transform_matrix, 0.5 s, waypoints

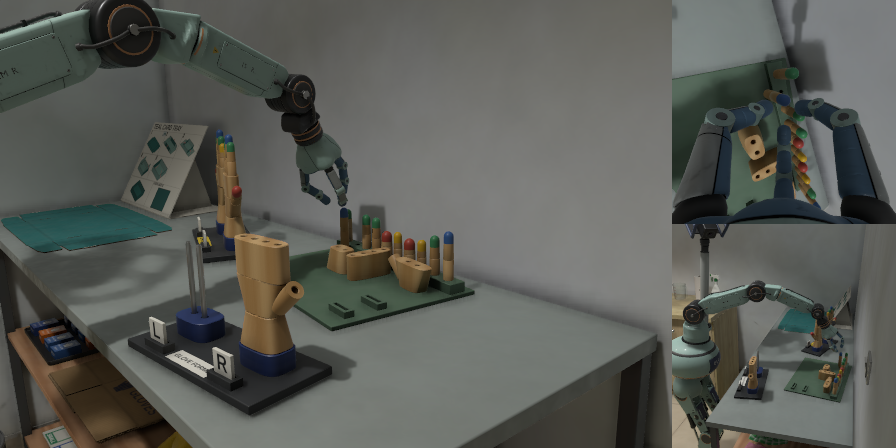R 792 122 144, 50 12 -86, 62 -74 26, 30, tips 0 -23 147, 20 11 147, -20 11 147. Base. Camera 24 -882 372, 59 78 -22, 79 -61 -3
matrix: 0.607 0.621 0.496 0.792 0.663 -0.740 0.115 0.122 0.439 0.259 -0.860 0.144; gripper: 0.030; thumb: 0.000 -0.023 0.147; index: 0.020 0.011 0.147; middle: -0.020 0.011 0.147
base: 0.000 0.000 0.000

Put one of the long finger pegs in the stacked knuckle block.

matrix: 0.608 0.613 0.504 0.813 0.658 -0.745 0.111 0.126 0.444 0.264 -0.856 0.108; thumb: 0.000 -0.024 0.147
